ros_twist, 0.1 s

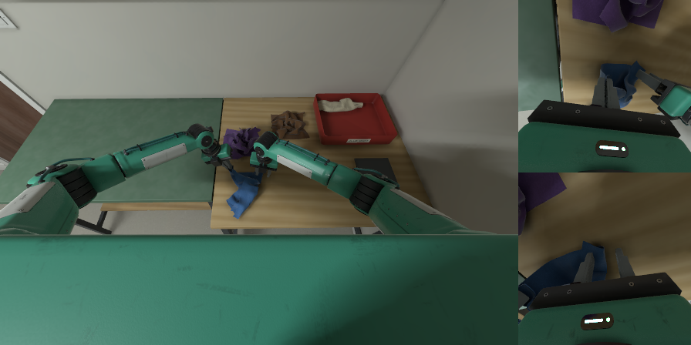R 570 -17 28, 0 4 -100, -19 -98 -4, 40. L 575 130 80, 1 -34 -94, 1 -94 34, 3. Base. Head 0 60. Camera 123 1 815, 50 0 -87, 0 -100 0

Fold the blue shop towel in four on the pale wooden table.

right_twist: {linear: {x: 0.004, y: 0.003, z: -0.019}, angular: {x: 0.03, y: -0.03, z: -0.02}}
right_gripper: {position: 0.040}
left_twist: {linear: {x: 0.000, y: 0.000, z: 0.000}, angular: {x: 0.00, y: 0.00, z: 0.00}}
left_gripper: {position: 0.004}
cmd_vel: {linear: {x: 0.000, y: 0.000}, angular: {z: 0.00}}
head: {pan: 0.00, tilt: 0.00}
